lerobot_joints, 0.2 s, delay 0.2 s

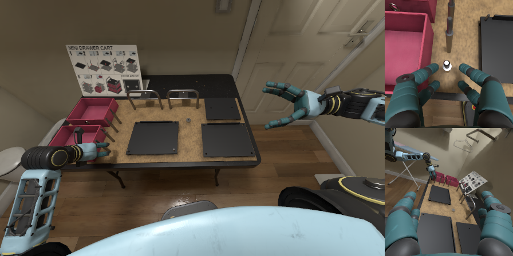R joints 42 115 -66 114 10 68 133, 365 -315 307, 33 93 -16, 90 -25 36, 112, tips 19 -66 131, 19 66 131, -19 66 131, -19 -66 131. L joints -14 33 12 125 35 -79 94, 451 338 78, 53 -7 -84, -12 -99 0, 35, tips 19 25 131, 19 -26 131, -19 -25 131, -19 26 131. Torso joints 651. Base. Camera 122 -15 601, 57 -11 -82, -19 -98 0
{"right_j1.pos": 41.6, "right_j2.pos": 115.1, "right_j3.pos": -66.2, "right_j4.pos": 113.9, "right_j5.pos": 10.0, "right_j6.pos": 67.8, "right_j7.pos": 133.2, "right_grip.pos": 100, "right_thumb_x.pos": 18.6, "right_thumb_y.pos": -65.8, "right_thumb_z.pos": 131.2, "right_index_x.pos": 18.6, "right_index_y.pos": 65.7, "right_index_z.pos": 131.2, "right_middle_x.pos": -18.6, "right_middle_y.pos": 65.7, "right_middle_z.pos": 131.2, "right_ring_x.pos": -18.6, "right_ring_y.pos": -65.7, "right_ring_z.pos": 131.2, "left_j1.pos": -13.7, "left_j2.pos": 32.7, "left_j3.pos": 11.9, "left_j4.pos": 125.2, "left_j5.pos": 35.4, "left_j6.pos": -79.2, "left_j7.pos": 93.7, "left_grip.pos": 31, "left_thumb_x.pos": 18.6, "left_thumb_y.pos": 25.3, "left_thumb_z.pos": 130.8, "left_index_x.pos": 18.6, "left_index_y.pos": -25.6, "left_index_z.pos": 131.4, "left_middle_x.pos": -18.6, "left_middle_y.pos": -25.0, "left_middle_z.pos": 131.4, "left_ring_x.pos": -18.6, "left_ring_y.pos": 25.5, "left_ring_z.pos": 131.5, "t1.pos": 651.3, "forward.pos": 0.0, "left.pos": 0.0, "turn_left.pos": 0.0}

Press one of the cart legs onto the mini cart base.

{"right_j1.pos": 41.6, "right_j2.pos": 115.1, "right_j3.pos": -66.2, "right_j4.pos": 113.9, "right_j5.pos": 10.0, "right_j6.pos": 67.8, "right_j7.pos": 133.2, "right_grip.pos": 100, "right_thumb_x.pos": 18.6, "right_thumb_y.pos": -65.8, "right_thumb_z.pos": 131.2, "right_index_x.pos": 18.6, "right_index_y.pos": 65.7, "right_index_z.pos": 131.2, "right_middle_x.pos": -18.6, "right_middle_y.pos": 65.7, "right_middle_z.pos": 131.2, "right_ring_x.pos": -18.6, "right_ring_y.pos": -65.7, "right_ring_z.pos": 131.2, "left_j1.pos": -13.7, "left_j2.pos": 32.7, "left_j3.pos": 11.9, "left_j4.pos": 125.2, "left_j5.pos": 35.4, "left_j6.pos": -79.2, "left_j7.pos": 93.7, "left_grip.pos": 17, "left_thumb_x.pos": 18.6, "left_thumb_y.pos": 16.8, "left_thumb_z.pos": 131.5, "left_index_x.pos": 18.6, "left_index_y.pos": -16.2, "left_index_z.pos": 131.4, "left_middle_x.pos": -18.6, "left_middle_y.pos": -15.6, "left_middle_z.pos": 131.4, "left_ring_x.pos": -18.6, "left_ring_y.pos": 16.1, "left_ring_z.pos": 131.5, "t1.pos": 651.3, "forward.pos": 0.0, "left.pos": 0.1, "turn_left.pos": 0.0}
